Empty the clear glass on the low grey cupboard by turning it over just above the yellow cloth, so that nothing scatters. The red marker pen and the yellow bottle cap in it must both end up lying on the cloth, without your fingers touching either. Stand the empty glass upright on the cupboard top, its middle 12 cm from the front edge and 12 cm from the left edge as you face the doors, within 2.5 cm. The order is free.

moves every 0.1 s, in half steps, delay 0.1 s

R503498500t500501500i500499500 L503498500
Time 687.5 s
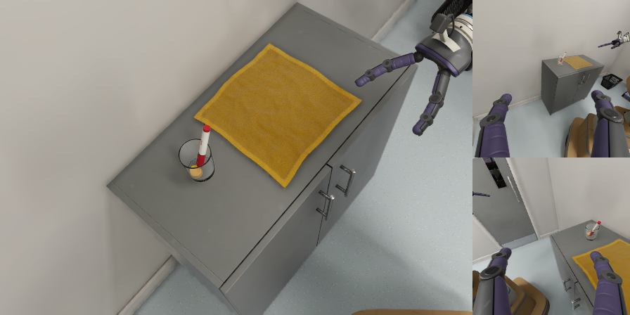C562 R548658358423538449454523586126t500426646i500574647e643648359 L485642164473537589593487534126t500575646i500426647e555637102

R496498505501498498500t500512500i500488500
R487500513502496497500
R469504526505490494500t500510499i500490499
R446508539506486489500t500504501i500493502
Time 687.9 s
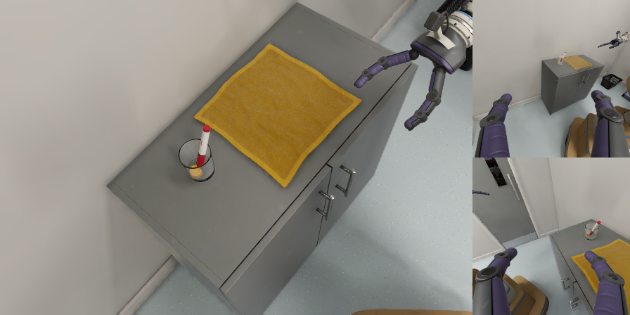C562 R546658360425540448453523585109t500437646i500563647e642647361 L485643164473537589593487534126t500575646i500426647e555637102

R425516543507484488500t500499500i500499500
R412524540506484489500t500499500
R407530533505488494500t500501499
R408532526504492498500t500507501i500489501
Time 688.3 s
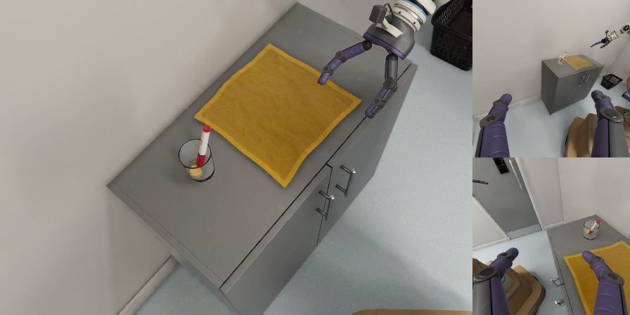C562 R526664369436548440443524579106t500438646i500560647e617633377 L484643164473537589593486534126t500575646i500426647e555637102

R409534522504494501500t500516502i500475501
R408536519506496502500t500499500i500502499
R407542518507500503500t500495499
R411544516508502506500i500515498
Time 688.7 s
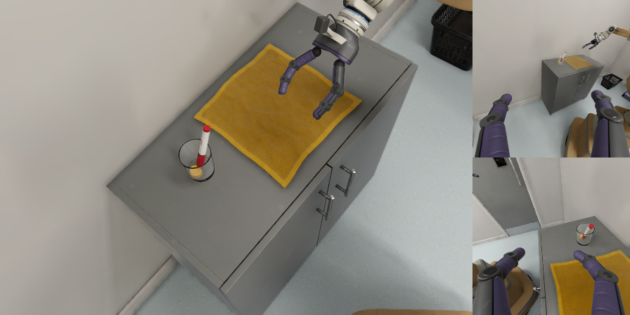C562 R509671372439549438440522577087t500445648i500549648e600631380 L484643164473537589593487534126t500575646i500426647e555637102

R413550513508504509500
R417556508508508512500
R422560504509512515500
R429564502508514516500
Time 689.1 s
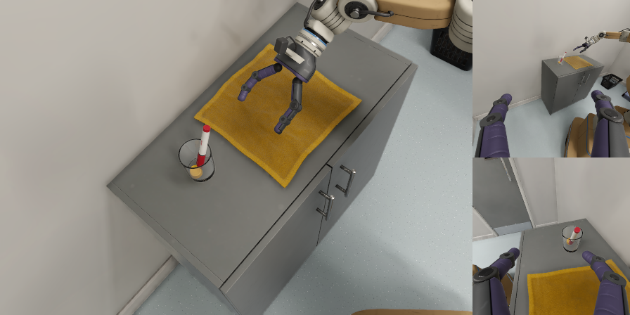C562 R490684375434549442441514579104t500439646i500560647e584633379 L484643164473537589593487534126t500575646i500426647e555637102

R431572496508518519500
R439572490505524522500
R451566484503528525500
R465550483500530526500
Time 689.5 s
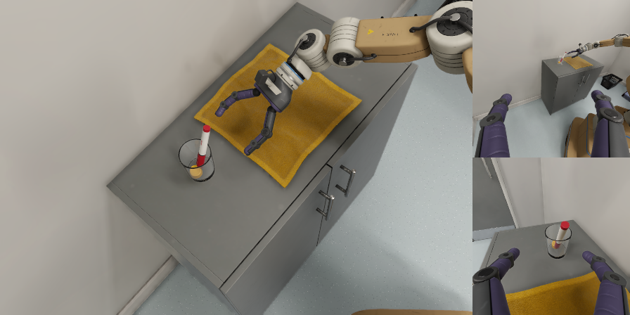C562 R475700374422541454450503587104t500439646i500560646e577643377 L484643164473537589593486534126t500575646i500426647e555637102

R478538480498532524500
R485530478495534522500
R495522478495534519500
R501518480493530515500
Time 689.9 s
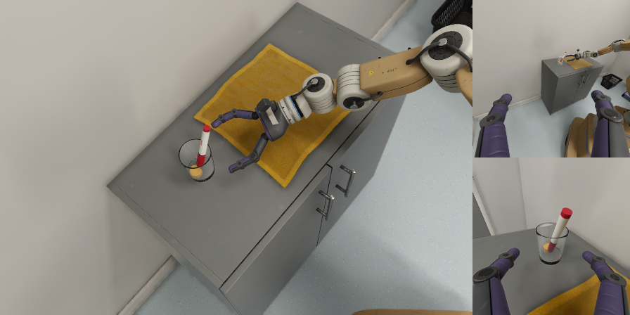C562 R470709370408527472471498596104t500439646i500560646e578654374 L485643164473537589593487534126t500575646i500426647e555637102

R502514484495522509500
R503508490496514505500
R503502493498508503500
hold
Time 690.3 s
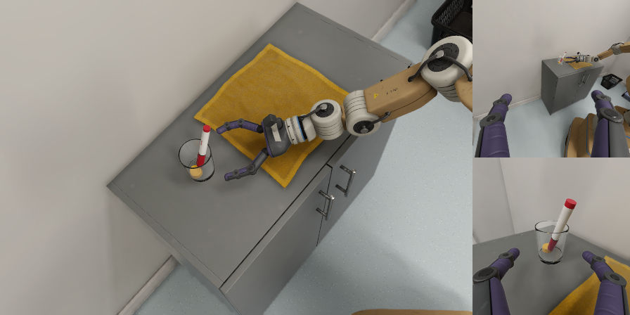C562 R470712367403521486485500599104t500439646i500560646e580659373 L484643164473537589593486534126t500575646i500426647e555637102

hold
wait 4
R501494498
hold
hold
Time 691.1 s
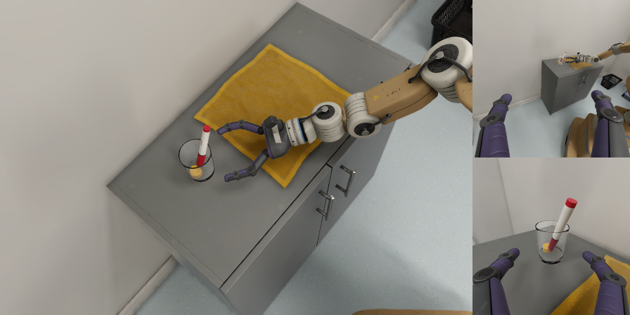C562 R470711367403521486486500599104t500439646i500560646e580659373 L484643164473537589593486534126t500575646i500426647e555637102

Rt500501500i500498500
R491500498t500506500i500495500e498514493
R478504498i500495500e488524486
R460510496t500504500i500494500e473534476
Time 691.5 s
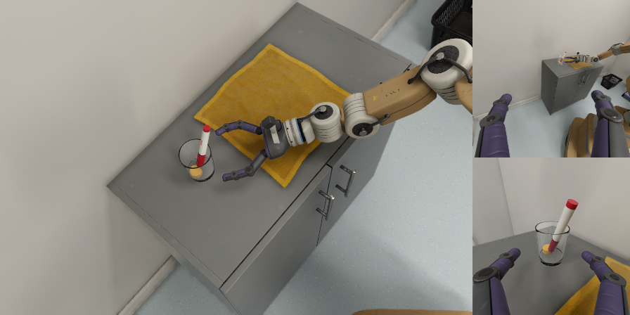C562 R468712367403521486486500599098t500442646i500557646e580660372 L485643164473537589593487534126t500575646i500426647e555637102

R445512495i500494500e462540467
R445512492t500501500i500494500e456538465
R452506493t500497499i500494500e458530466
R467502497i500494500e469518475
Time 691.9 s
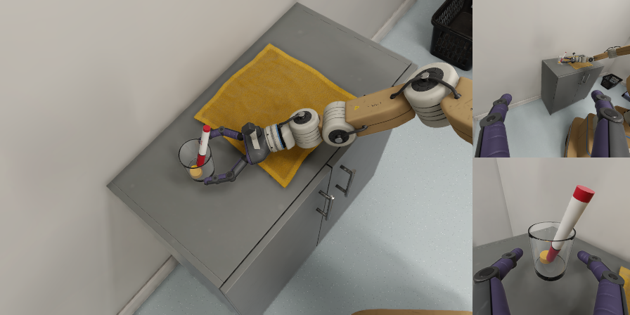C562 R457715365403521486485500599089t500445646i500551646e573668366 L484643164473537589593486534126t500575646i500426647e555637102

R480500497t500497500i500494500e478512483
R493498497i500494500
Ri500495500
Ri500495500
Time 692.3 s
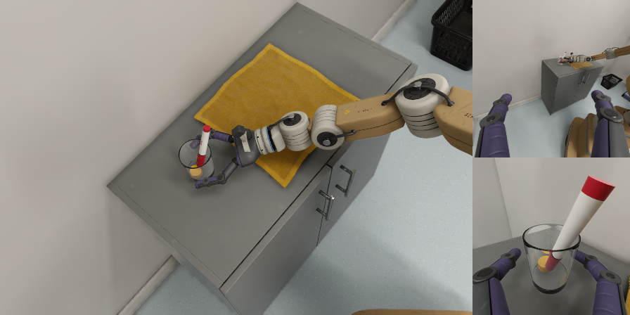C562 R453715365403521486486500599086t500442646i500544646e569671363 L484643164473537589593487534126t500575646i500426647e555637102

Ri500495500
Ri500495500
Ri500495500
Ri500495500
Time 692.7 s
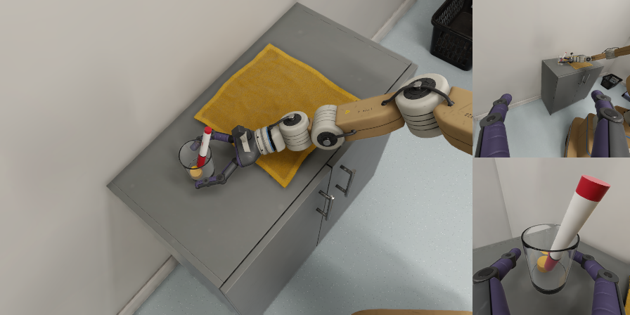C562 R453715365403521486486500599080t500442646i500538646e569671363 L484643164473537589593486534126t500575646i500426647e555637102

Ri500495500
Ri500495500
Ri500495500
Ri500495500
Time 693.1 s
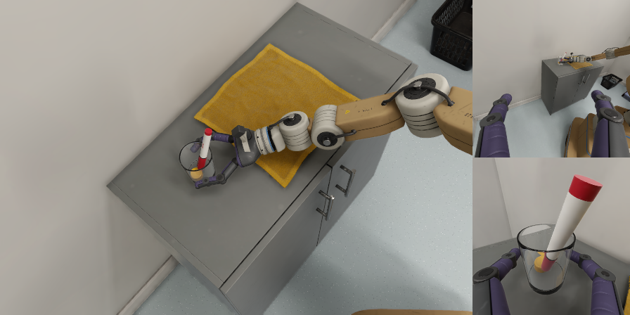C562 R453715365403521486486500599076t500442646i500534646e569671363 L484643164473537589593486534126t500575646i500426647e555637102

Ri500495500
Ri500495500
Ri500495500
Ri500495500
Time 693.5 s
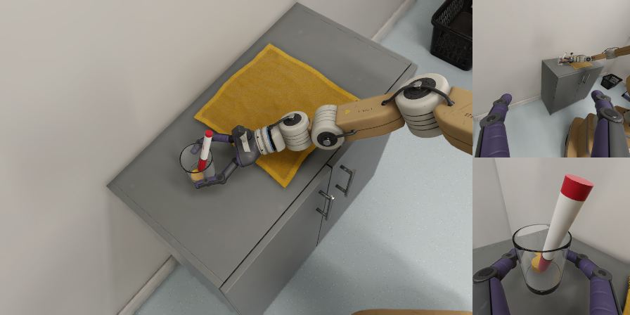C562 R453715365403521486486500599071t500442646i500529647e569671363 L484643164473537589593486534126t500575646i500426647e555637102

Ri500495500
Ri500495500
R504498501t500511500i500495499
Rt500521499i500483494
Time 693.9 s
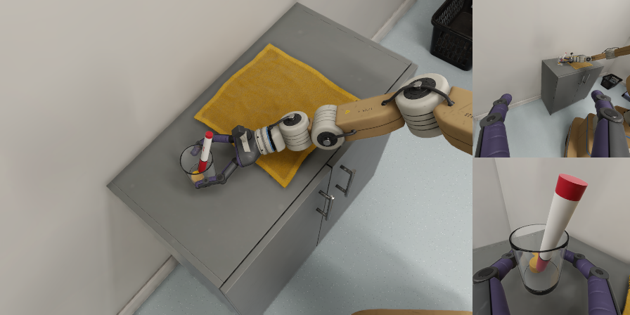C562 R453715365403521486486500599067t500442646i500525647e569671363 L484643164473537589593486534126t500575646i500426647e555637102

Rt500530498i500471488
Rt500529498i500465484
Rt500526498i500463483
R502492501
R503482502i500465485
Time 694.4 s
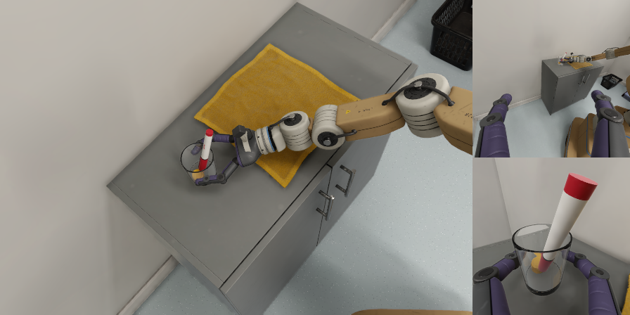C562 R453715365403521486486500599062t500448646i500527647e569671363 L484643164473537589593486534126t500575646i500426647e555637102

R511468509504502501500
R522456520512502502500e528478525
R530454529520502501500
R535460536530504498500
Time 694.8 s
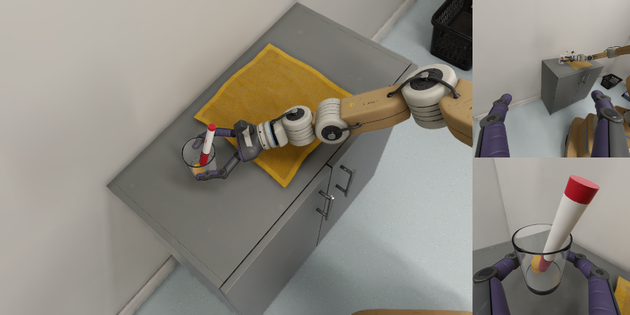C562 R455710367403521488487496599062t500448646i500527647e573667366 L484643164473537589593486534126t500575646i500426647e555637102

R541468538534504496500
R545474543534504496500
R548476549534504496500
R551482551535504495500
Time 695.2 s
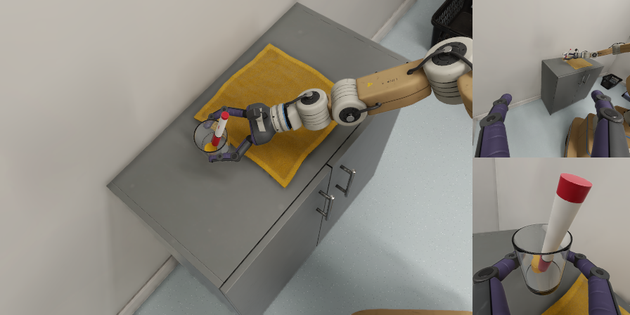C562 R463704376403525496489473596062t500448646i500527647e581658373 L484643164473537589593486534126t500575646i500426647e555637102

R554484554535502495500
R558488559535502495500
R561490561535502492500
R561494561533504491500
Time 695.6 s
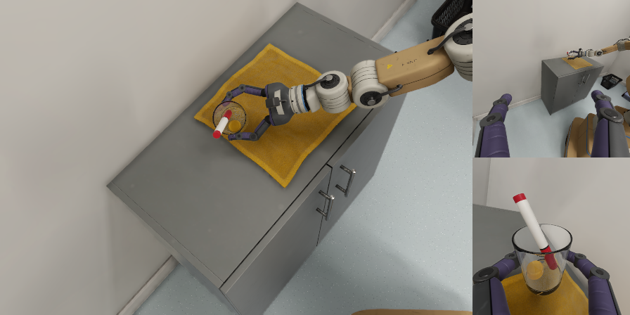C562 R475701388405529506490450586062t500448646i500527647e588649377 L485643164473537589593486534126t500575646i500426647e555637102

R559496560533504491500t500526498i500464484
R561500559534502489500
R558504559533500488500
R555508556530500488500
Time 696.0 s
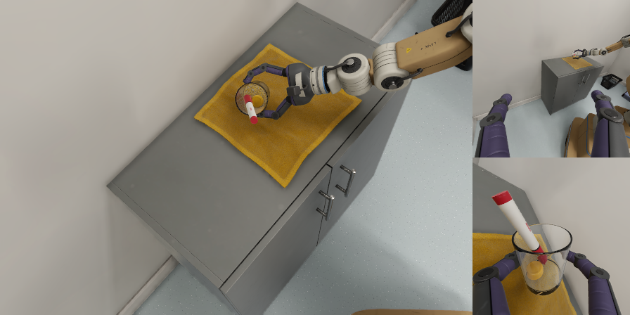C562 R488701402407534516487430570062t500448646i500526647e593640379 L484643164473537589593487534126t500575646i500426647e555637102

R553510552529502490500
R545510543521502493500
R533508532511500496500
R522506520
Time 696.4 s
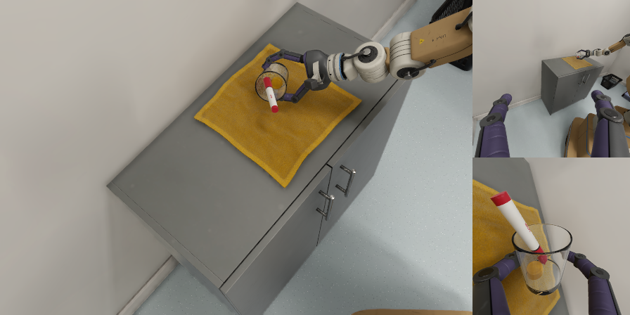C562 R499704414410537523481419556062t500448646i500526647e595637380 L485642164473537589593487534126t500575646i500426647e555637102

R514502511501500498500
R506498502
hold
hold
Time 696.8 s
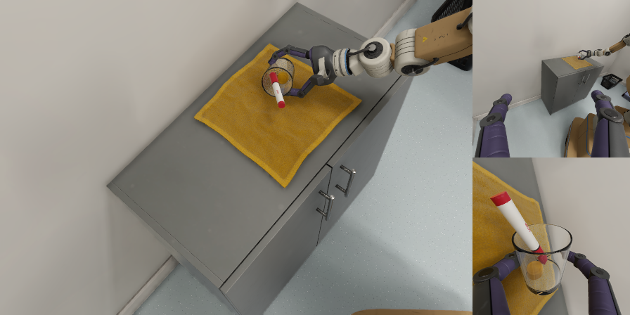C562 R502706417410537523480418554062t500448646i500526647e595637380 L484642164473537589593487534126t500575646i500426647e555637102

hold
hold
hold
R501494496
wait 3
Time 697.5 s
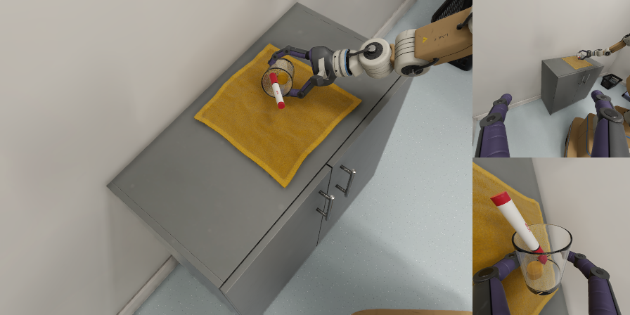C562 R501706416410537523480418554062t500448646i500526647e595637380 L485643164473537589593487534126t500575646i500426647e555637102

R501496498506498499500
R500498497512496497500
R497500495519492495500
R495500493526490493500
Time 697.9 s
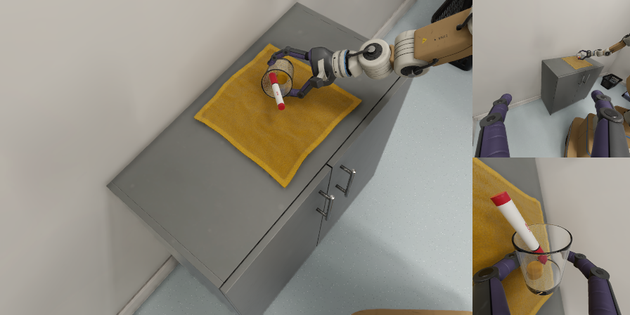C562 R501706416410537524478415549062t500448646i500526647e595638380 L485643164473537589593487534126t500575646i500426647e555637102

R495500491532488492500
R494500488533486491500
R494500488533486491500
R496498489529488492500
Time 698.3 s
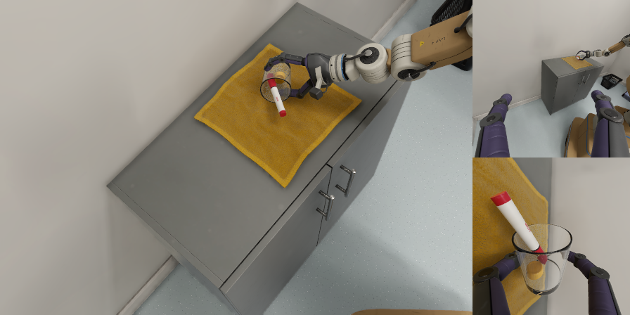C562 R499707414410538524468409525062t500448646i500526647e595639380 L485643164473537589593487534126t500575646i500426647e555637102

R496496489525488494500
R497496490523490493500
R498496493523492493500
R497494498522492495500
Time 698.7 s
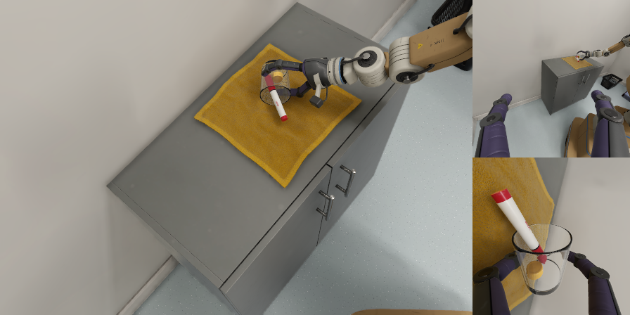C562 R498707413410538524462407504062t500448646i500526647e595639379 L485643164473537589593487534126t500575646i500426647e555637102

R495492503522490495500
R494492511521490493500
R494492513521490493500
R495494516522492495500
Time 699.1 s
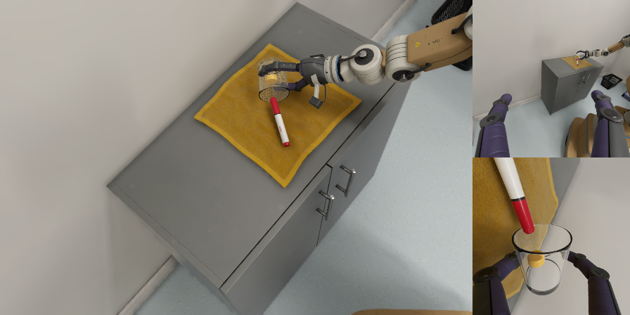C562 R497707414410538524458410487062t500448646i500526647e594640379 L485643164473537589593487534126t500575646i500426647e555637102

R496494517522492495500
R495492519522490495500
R495490519522492495500
R496492517522492495500
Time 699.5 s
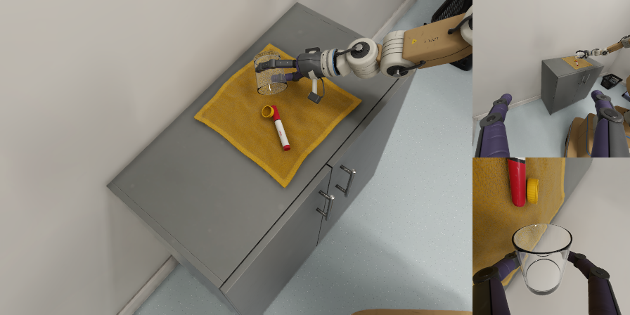C562 R495706418410537523457415469062t500448646i500526647e593642379 L485643164473537589593487534126t500575646i500426647e555637102

R496494517522490495500
R496492517525490494500
R496490517528490494500
R498486516531490497500
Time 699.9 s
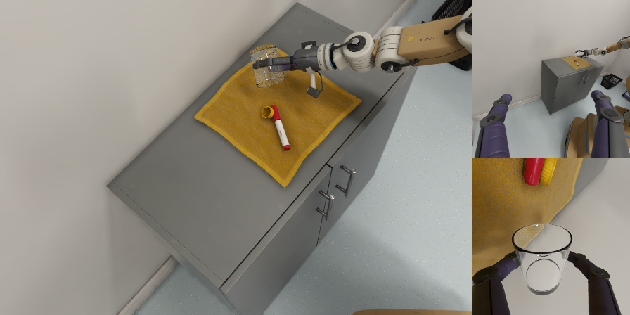C562 R494706423410537524456425451062t500448646i500526647e592644379 L484643164473537589593487534126t500575646i500426647e555637102

R502482504534488499500
R505478494537488502500
R507472485536490503500
R508468481536490503500
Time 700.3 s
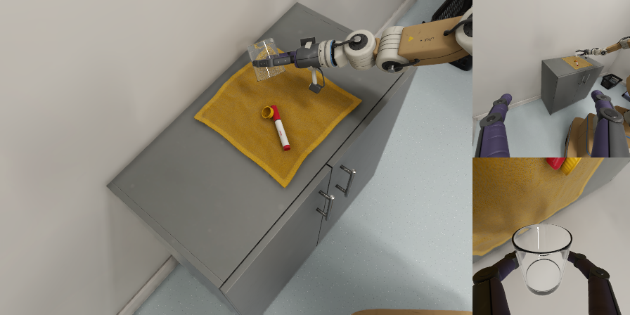C562 R494702423408531525461440430062t500448646i500526647e592645379 L485642164473537589593487534126t500575646i500426647e555637102

R509468482536490503500
R509470482536490503500
R512470484536490500500
R513474487532492498500
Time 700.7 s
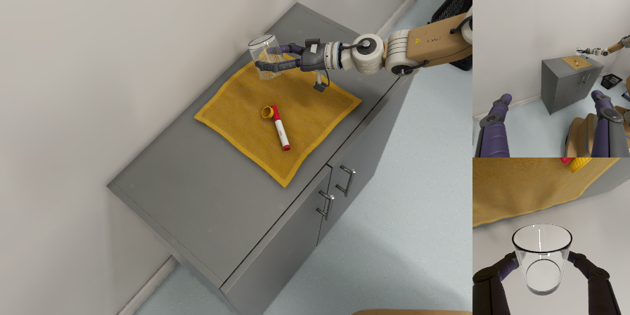C562 R495696420406523525467461414062t500448646i500527647e594642379 L485643164473537589593487534126t500575646i500426647e555637102

R509480492525494497500
R505486497515496497500
R504490498
hold
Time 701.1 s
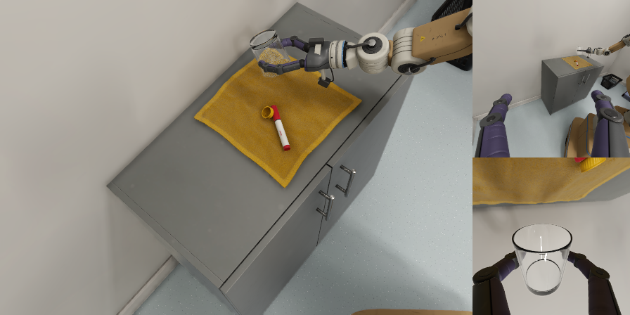C562 R497693419406521525470476408062t500448646i500527647e595638380 L484643164473537589593487534126t500575646i500426647e555637102

R501496498502500501500
hold
hold
R497492485497500500500
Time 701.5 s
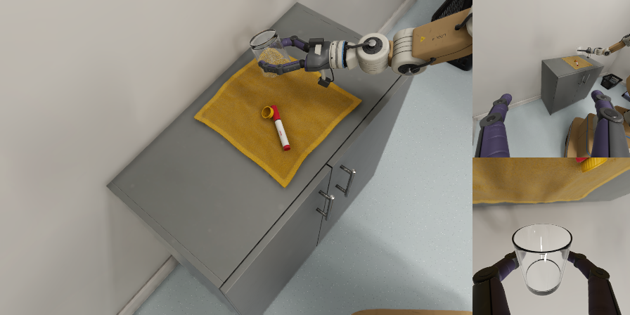C562 R497693419405521525470476407062t500448646i500527647e595638380 L484643164473537589593487534126t500575646i500426647e555637102

R490488471489502501500
R482486455471506505500
R476486440453510508500
R474486430441512509500
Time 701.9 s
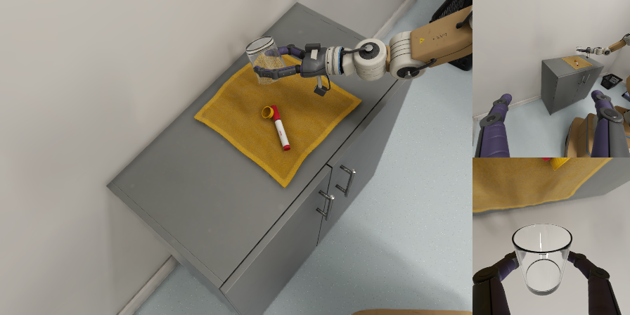C562 R493692411406523525468461414062t500448646i500526647e595636380 L485643164473537589593487534126t500575646i500426647e555637102

R472488429434514509500
R471490428431516509500
R470492425430516511500
R470496425432518512500
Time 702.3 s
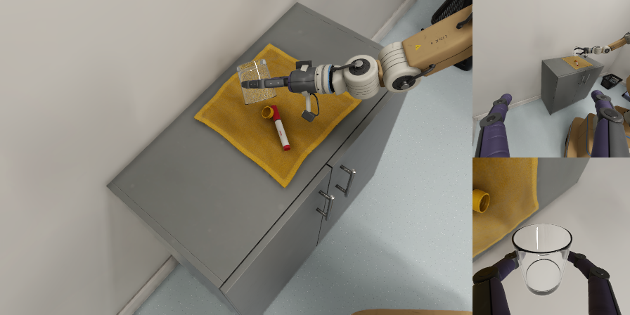C562 R487690396407528523464423447062t500448646i500526647e595634380 L484643164473537589593487534126t500575646i500426647e555637102

R471498428433518513500
R469502427432518515500i500463483
R471504428432520515500
R472506429433520513500
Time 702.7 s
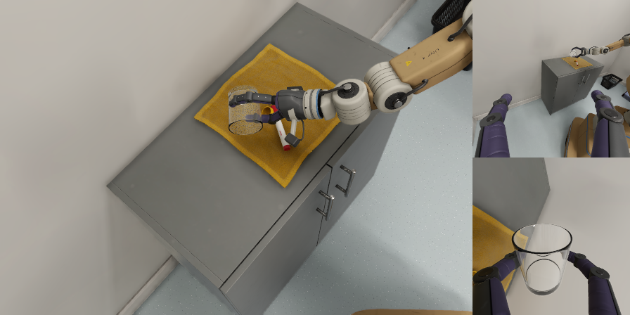C562 R480691380407530522468405497062t500448646i500526647e592639379 L484643164473537589593487534126t500575646i500426647e555637102

R474506430432520515500i500464483e472542490
R474508436433520516500
R475510439435518517500
R478514441434518519500
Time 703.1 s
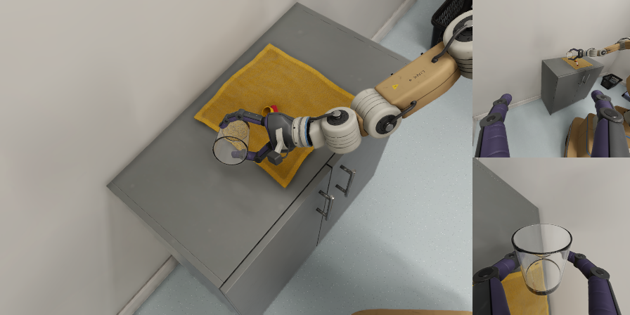C562 R473694366407531521482414548062t500448646i500526646e587649377 L484643164473537589593486534126t500575646i500426647e555637102

R480516445434520519500
R480516451435518520500
R482518452434518522500
R485520458434516522500
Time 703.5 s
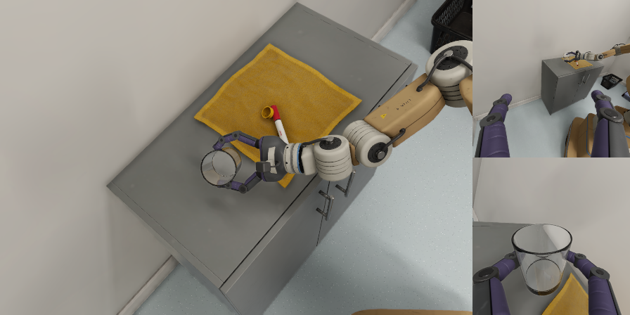C562 R468698354406527519502447585062t500448646i500526646e582662372 L484643164473537589593486534126t500575646i500426647e555637102

R485524458434516522500e483558461
R484532456442514518500
R483542453452510515500
R487550462473506509500
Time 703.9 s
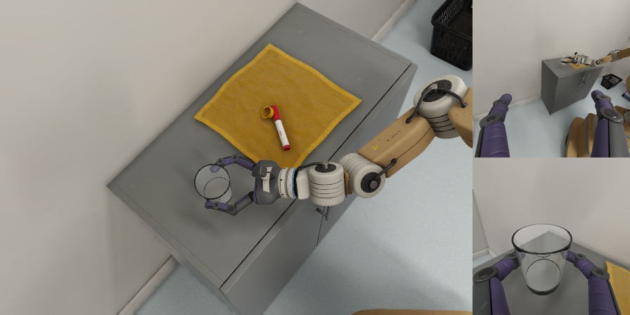C562 R464704345404522519517492598062t500448646i500526646e579674364 L484643164473537589593486534126t500575646i500426647e555637102

R490550474
R496536486
R501522496
R503510500
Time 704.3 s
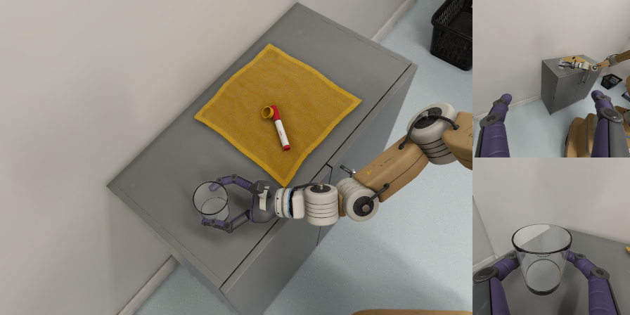C562 R462714340404521519519500598062t500448646i500526646e576683355 L484643164473537589593486534126t500575646i500426647e555637102

R503502500
hold
R502498501
R502498501
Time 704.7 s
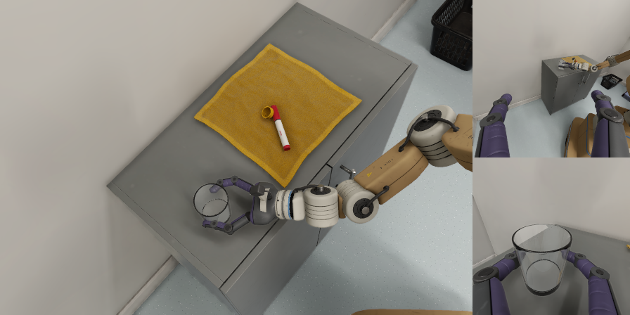C562 R462715340404521519519500598062t500448646i500526646e576684354 L485643164473537589593486534126t500575646i500426647e555637102

hold
R503498500499500502500
hold
Rt500514500i500481494
Rt500501500i500499500
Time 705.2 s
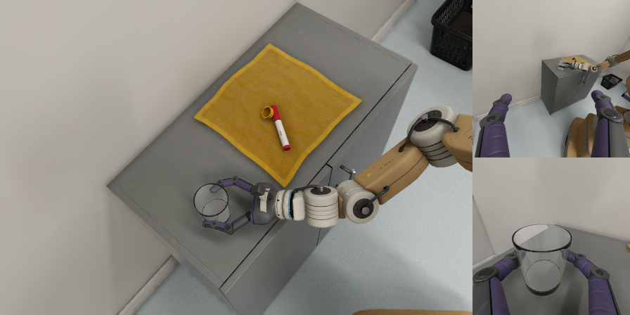C562 R462715340404521519519500598062t500448646i500526646e576684354 L484643164473537589593486534126t500575646i500426647e555637102

R504498501t500498500i500502500
Rt500496500i500503500
R507498501t500491500i500515500
R511496499t500480499i500536498
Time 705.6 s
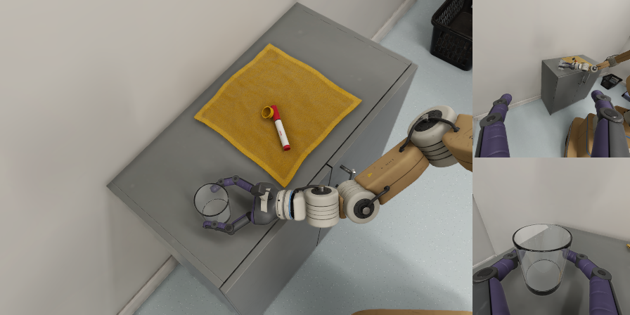C562 R463715340404520519519500598069t500445646i500530647e576684354 L484643164473537589593486534126t500575646i500426647e555637102

R521492496t500483501i500536499
R532488495t500493501i500524499e514492514
R543480494500500497500t500500501
R553474491499500492500t500505500
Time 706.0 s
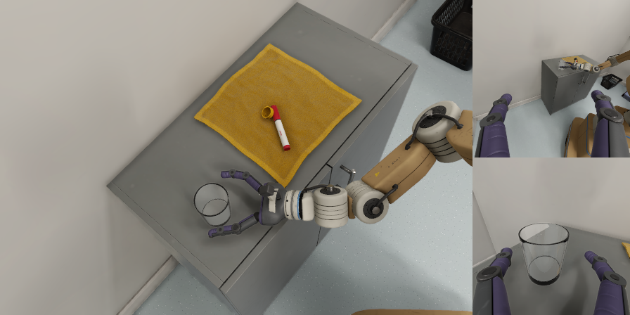C562 R468714339404521518519500598120t500428646i500565647e579683356 L484643164473537589593486534126t500575646i500426647e555637102

R560468489499500489500t500504499
R560462489497500488500t500504499
R554458490496500489500
R547456492497500490500t500501500
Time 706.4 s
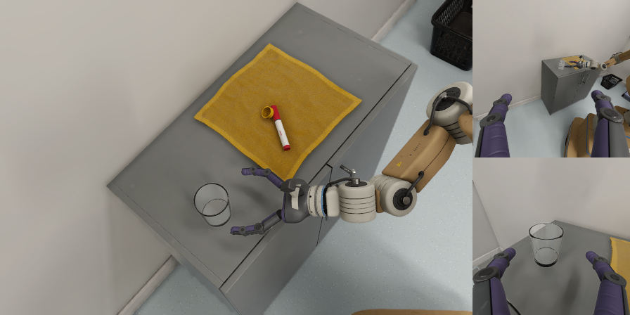C562 R481706336406530518519500598116t500434646i500566647e587677364 L485643164473537589593486534126t500575646i500426647e555637102

R538462494499500492500
R524474496
R514484498
R506492499
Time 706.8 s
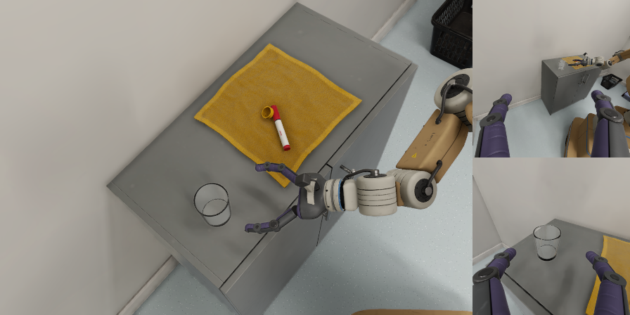C562 R487701335408534518519500598115t500434646i500566647e589674366 L485643164473537589593486534126t500575646i500426647e555637102

hold
hold
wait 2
R503500502
hold
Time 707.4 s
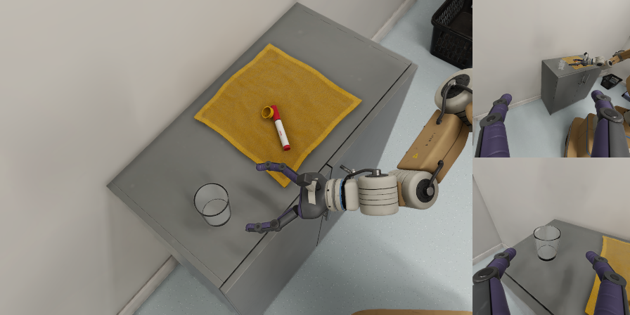C562 R487700335408534518519500598115t500434646i500566647e589674366 L484643164473537589593486534126t500575646i500426647e555637102

hold
hold
hold
hold
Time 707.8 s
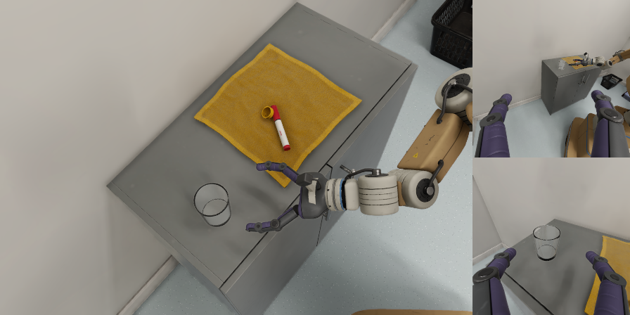C562 R487701335408534518519500598115t500434646i500566647e589674366 L485643164473537589593486534126t500575646i500426647e555637102

hold
hold
hold
hold
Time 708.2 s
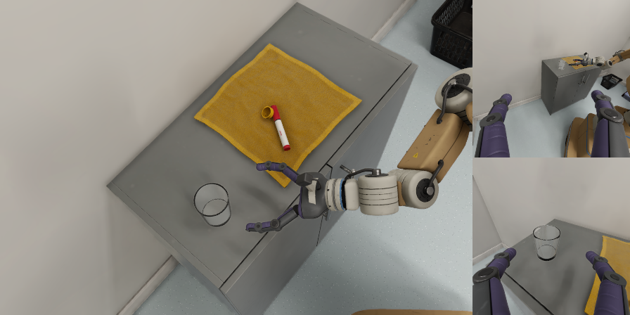C562 R487701335408534518519500598115t500434646i500566647e589674366 L485643164473537589593486534126t500575646i500426647e555637102

done
